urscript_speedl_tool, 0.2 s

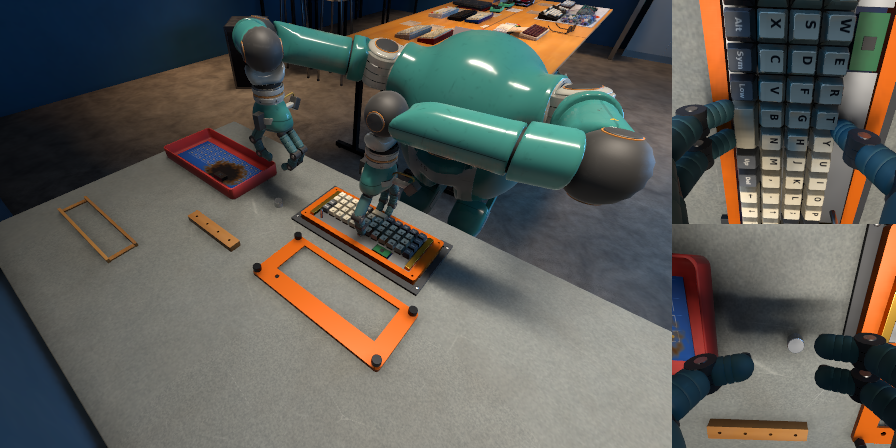R -123 406 617, 2 100 -1, 85 -2 -53, 38, tips 0 -28 130, 12 27 131, -12 27 131. L 87 466 501, 1 100 1, -64 1 -76, 66, tips 0 42 145, 12 -41 146, -12 -41 146. Base. Camera 501, 1 69 72, 100 -1 0

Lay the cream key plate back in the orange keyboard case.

speedl(in_tool([0.000, 0.000, 0.000, 0.00, 0.00, 0.00]), a=5) # right
rq_move(178) # right
set_thumb([0.000, 0.000, 0.000]) # right
set_index([0.000, 0.000, 0.000]) # right
set_middle([0.000, 0.000, 0.000]) # right
speedl(in_tool([0.001, 0.001, 0.015, 0.03, -0.01, -0.02]), a=5) # left
rq_move(151) # left
set_thumb([0.000, 0.000, 0.000]) # left
set_index([0.000, 0.000, 0.000]) # left
set_middle([0.000, 0.000, 0.000]) # left
set_base([0.000, 0.000, 0.00])
